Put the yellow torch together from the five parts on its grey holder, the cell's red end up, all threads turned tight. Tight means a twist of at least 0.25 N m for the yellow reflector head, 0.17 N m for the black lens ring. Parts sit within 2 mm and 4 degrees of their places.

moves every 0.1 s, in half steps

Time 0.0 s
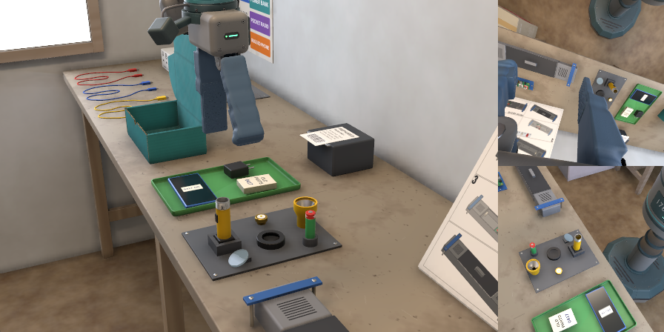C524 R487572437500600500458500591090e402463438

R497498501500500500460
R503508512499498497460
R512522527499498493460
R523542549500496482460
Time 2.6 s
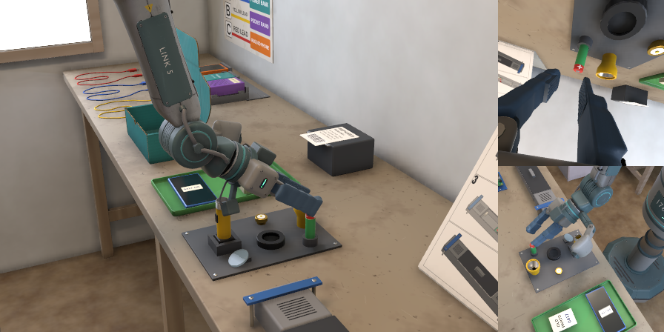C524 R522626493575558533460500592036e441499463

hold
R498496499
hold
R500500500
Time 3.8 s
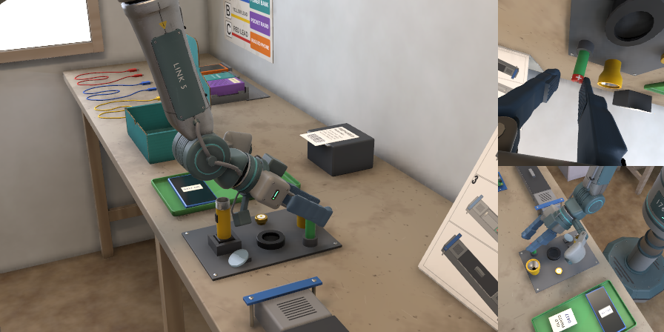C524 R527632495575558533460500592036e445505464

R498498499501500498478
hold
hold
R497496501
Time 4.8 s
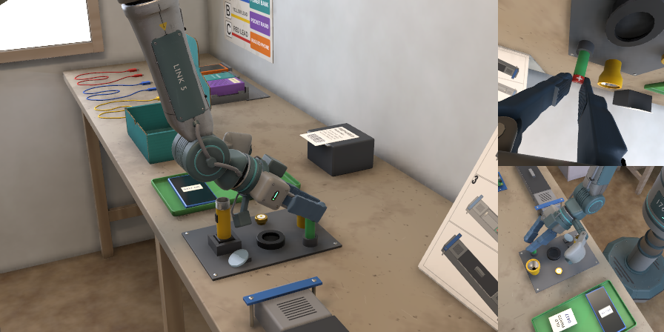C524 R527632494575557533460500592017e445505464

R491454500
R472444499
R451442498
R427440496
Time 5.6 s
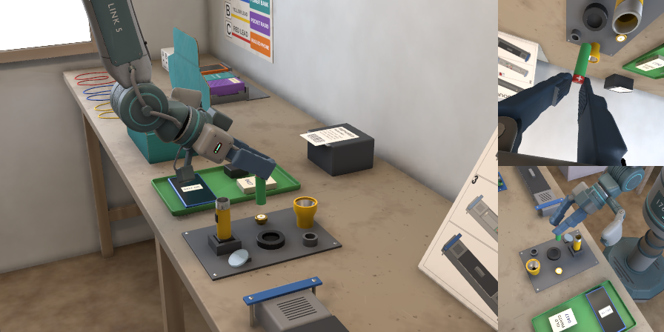C524 R502609493575557533460500592017e426481462

R412456496
R435486498
R460512497
R483514499
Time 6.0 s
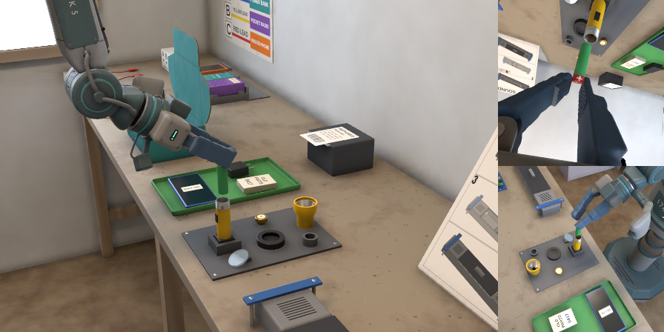C524 R488605492575557533460500592017e419476463

R494504499
hold
hold
hold
hold
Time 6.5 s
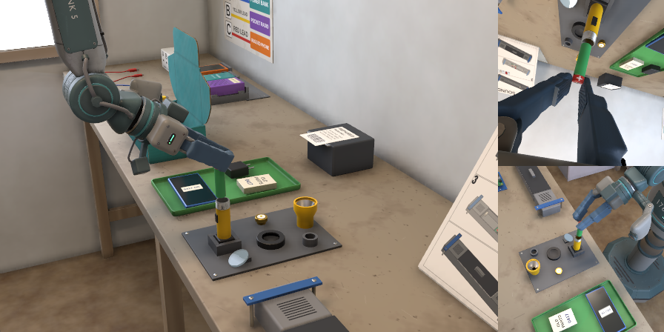C524 R487606492575557533460500592017e419476463

R500502500503500497500
R499506502504500495500
R499506502504500495500
R499504502
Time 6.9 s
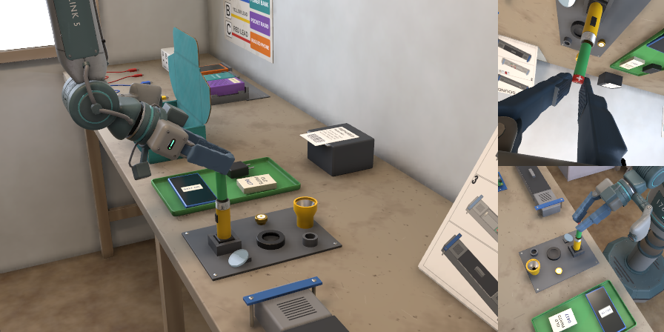C524 R488607493576555534460499592017e422478464

R498510499
R498516499
R498528499
R498540499
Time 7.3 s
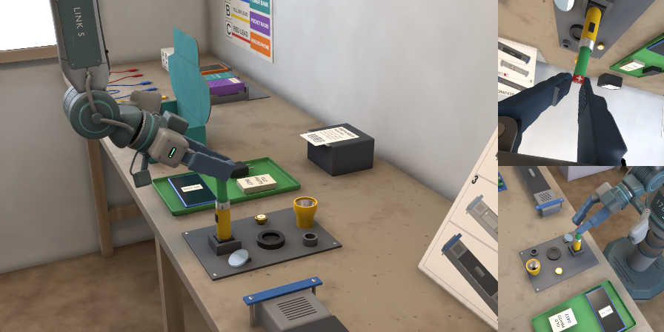C524 R488611493577554534460499592017e425482465

R498544499
R498540499
R498524499
hold
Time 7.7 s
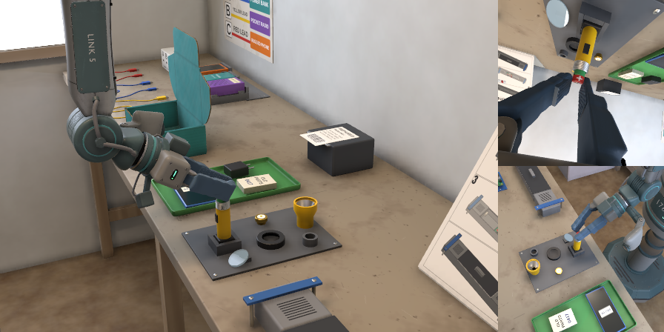C524 R488620493577554534460499592017e432490468

hold
hold
hold
hold
R498498499500500500511
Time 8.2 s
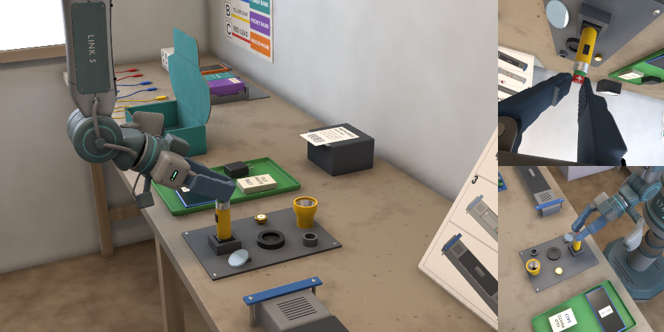C524 R488620493577554534460499592017e432490468

hold
hold
hold
hold
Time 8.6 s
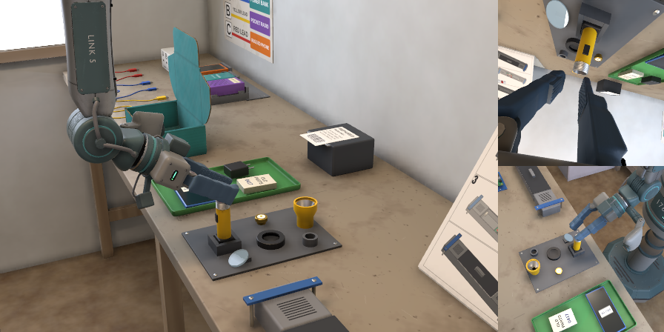C524 R488620493577554534460499592028e432490468

hold
R503482508499502497506
R511472517500504496500
R523494539499512497500
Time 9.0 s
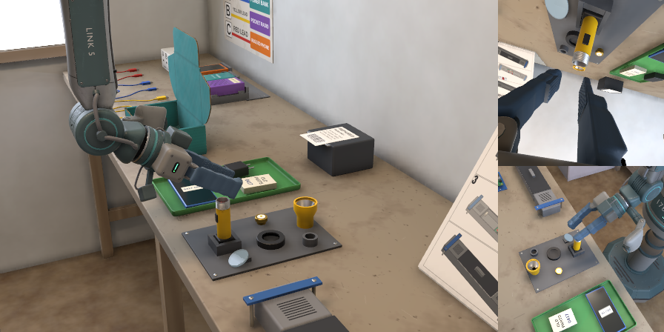C524 R489617495578553532462499593034e430488469

R537524558496520500500
R541542567497528503500
R538546563500534504500
R536550559505536506500
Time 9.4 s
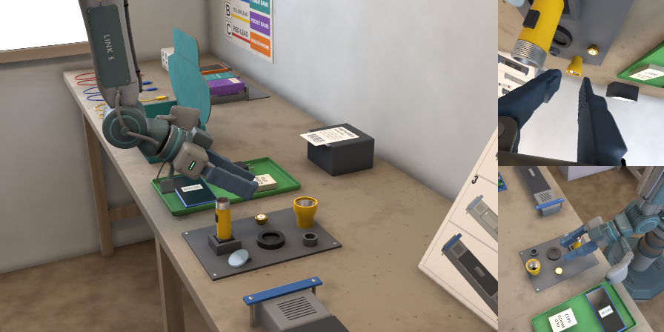C524 R498626509582555515483500599034e428496485

R535556555507532506500
R528554535504520504500
R520546514
R510524500
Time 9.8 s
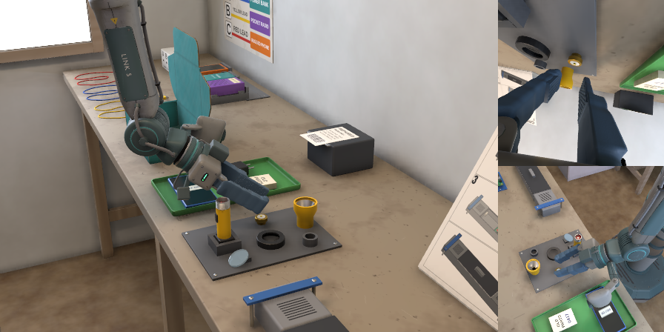C524 R504637516582557505496497600034e430508495

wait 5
R500498498
hold
hold
hold
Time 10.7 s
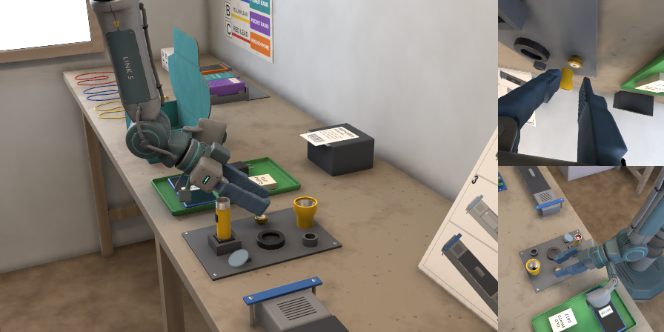C524 R504638515582557506495497600034e431509495

R500510494
R502526490
R506530490
R506524494502500500500
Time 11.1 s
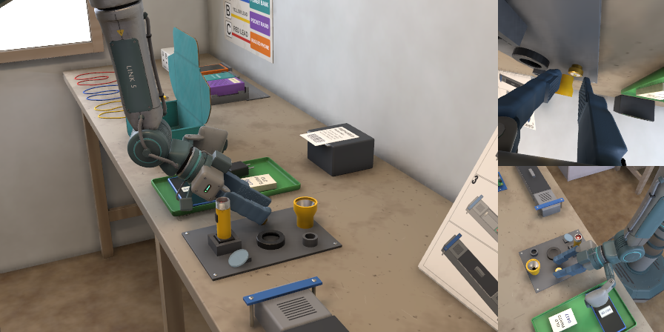C524 R505642514582557506495497600034e433513496

R502510496
hold
R498498498
hold
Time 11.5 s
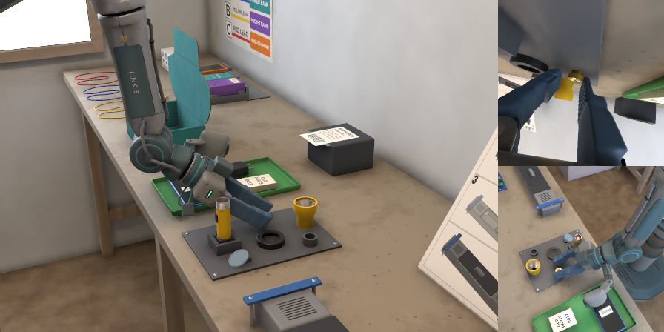C524 R506644514582557506495496600034e434514496

R500498498500500500486
hold
hold
hold
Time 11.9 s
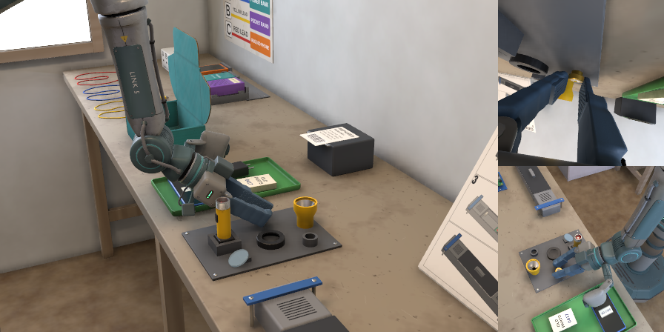C524 R506644514582557506495496600023e434514496

hold
hold
R498478498500500500496
R496454496
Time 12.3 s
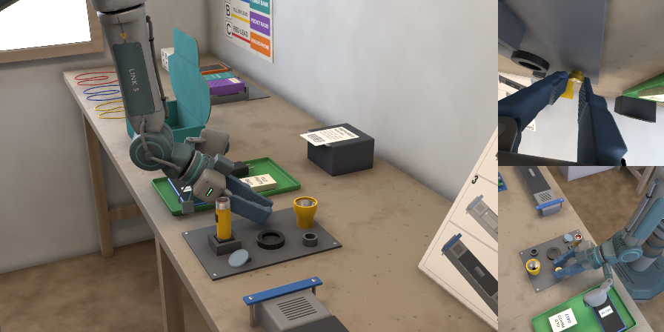C524 R506641514582557506495497600023e434513495

R494432494
R492420488
R487408480
R479404471
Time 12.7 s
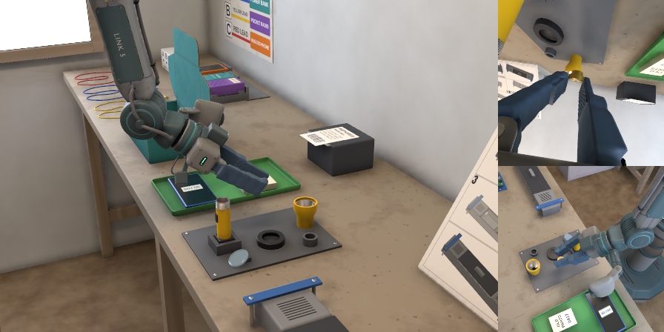C524 R503624511582557506495496600023e427499490

R464422451500502500500
R450448432
R447474426
R451492434
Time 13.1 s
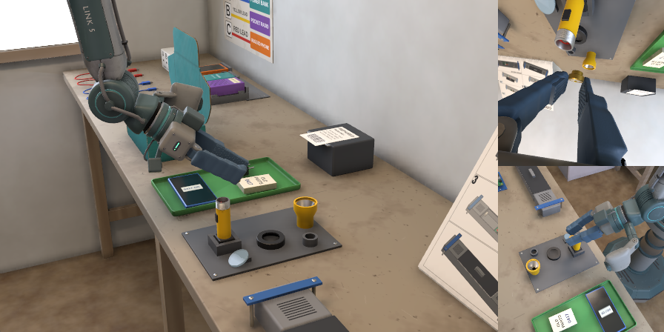C524 R495614499582557506495496600023e421485481

R464510450
R475520467
R487516485
hold
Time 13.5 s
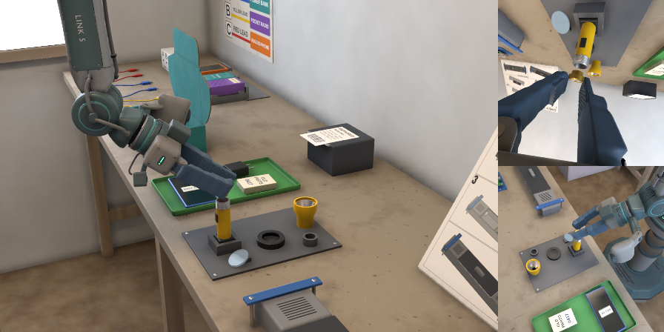C524 R489617492582557506495496600023e423487480

hold
hold
R498502500
R500508502
R500508502
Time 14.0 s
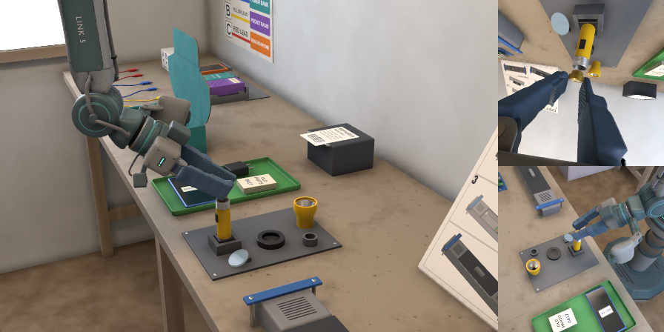C524 R489619492582557506496497600023e423487480

R498506500
R498506498
R498510498
hold
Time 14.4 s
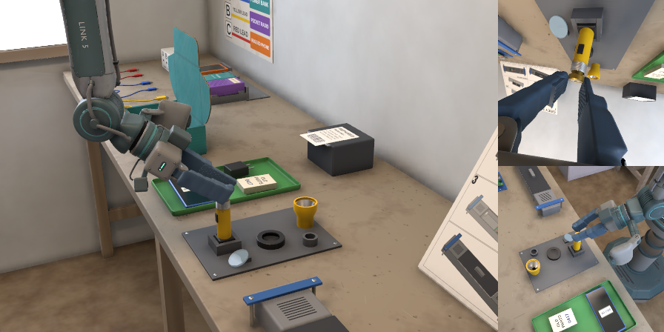C524 R489621492582557506496497600023e425489481

hold
hold
R498498498500500500511
hold
hold
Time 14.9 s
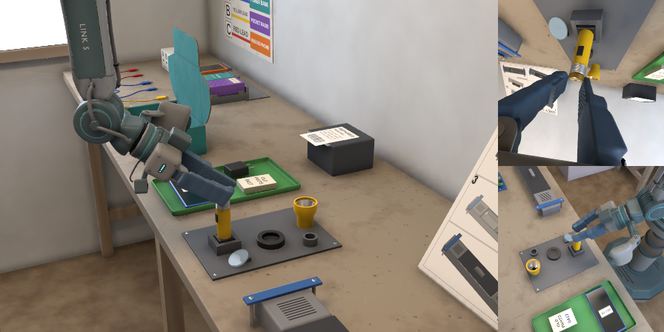C524 R489621492582557506496497600024e425490482

hold
hold
hold
R506482506500498500500
R517472513498492504500
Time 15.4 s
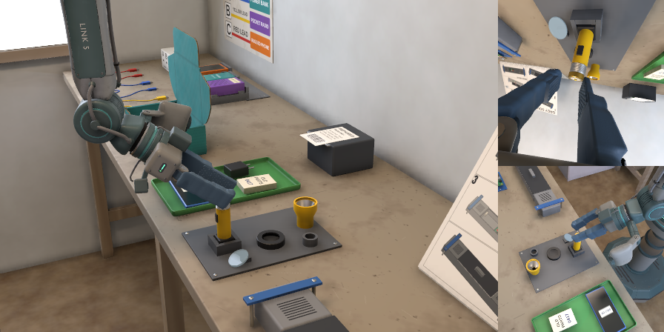C524 R490620493582557506495497600034e424489481

R529482521490480516500
R540502526482468530526
R541510529476458538500
R537510526471450540500
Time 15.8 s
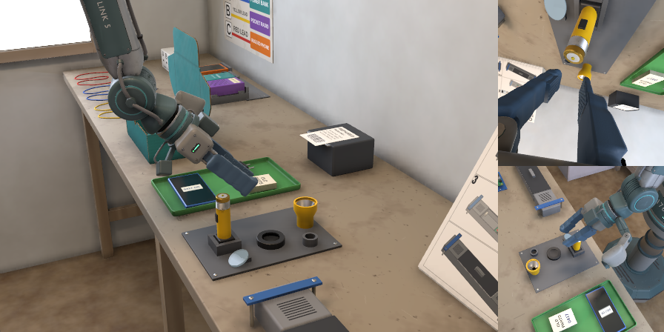C524 R497620499568572514474506596037e424484473

R530508522470444538500
R528508520474442536500
R524508518474446533500
R522504514475448528500
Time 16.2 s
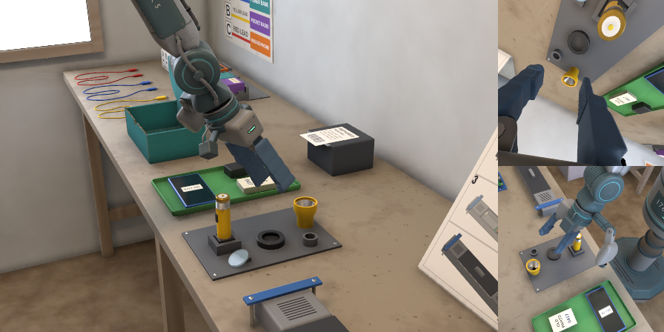C524 R504622503539590518435513575060e428486469

R519504515478450526500
R521506514476450525500
R523506514477448524500
R526508516476448524500
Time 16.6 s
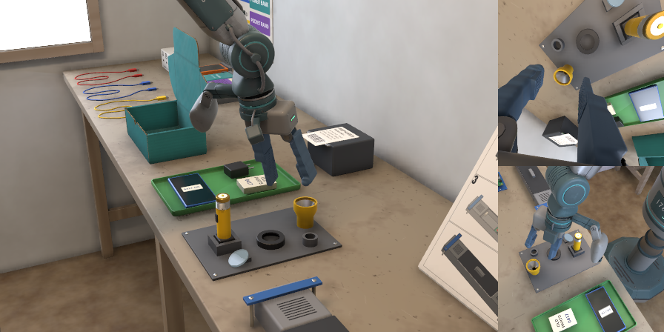C524 R509624506516598512410509542060e435494471

R531514518477450522500
R533522517479456519500
R525530511488474511500
R513532506
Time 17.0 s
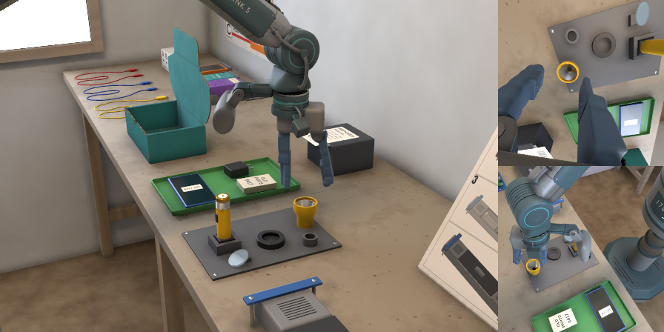C524 R516628509500600501401500513060e443510476

R504520502
R500506500
hold
R498498498500500500500
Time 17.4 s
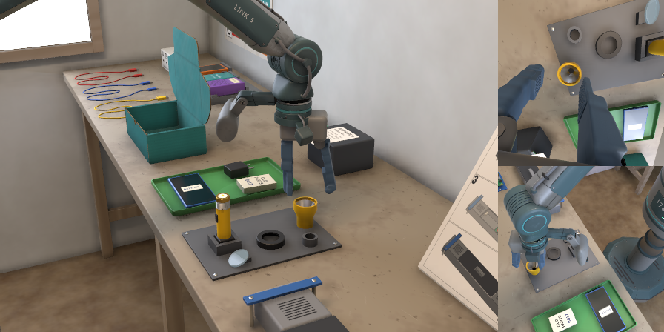C524 R517632510500600501401500512060e444513477

hold
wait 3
R496496500
hold
hold
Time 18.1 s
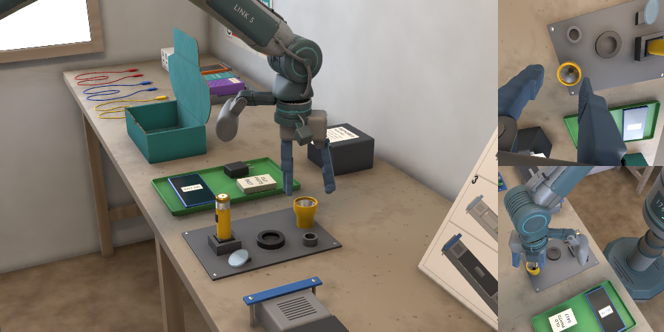C524 R517632510500600500401500512060e444513477

hold
R498512496
R495528493
R497534492
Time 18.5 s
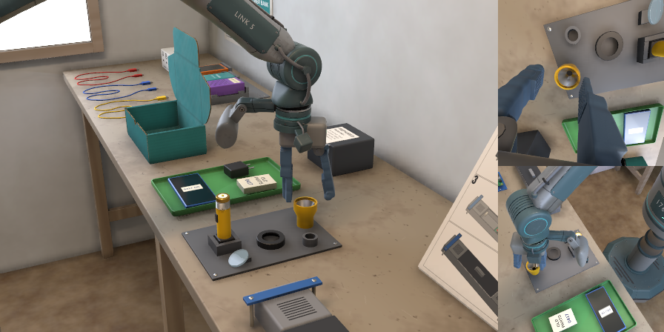C524 R516636509500600500401500512060e445514477

R499530494
R500526496
R500522498
R500512498
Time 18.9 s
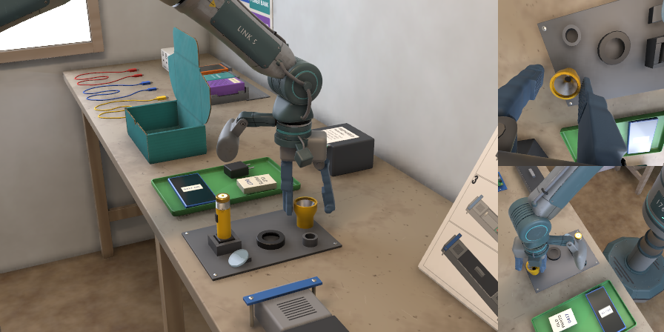C524 R517642509500600500401499512060e447519477

hold
hold
R498496500498500500480
hold
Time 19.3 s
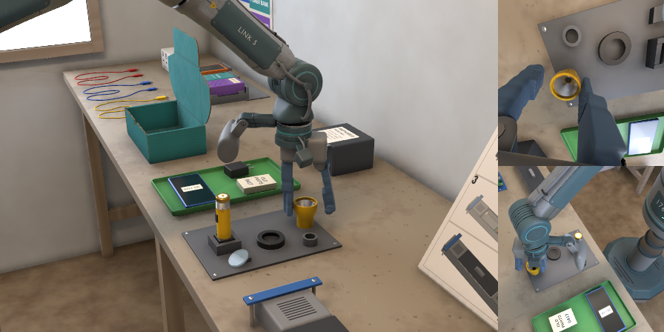C524 R517642509499600500401500512060e447519478

hold
hold
hold
hold
hold
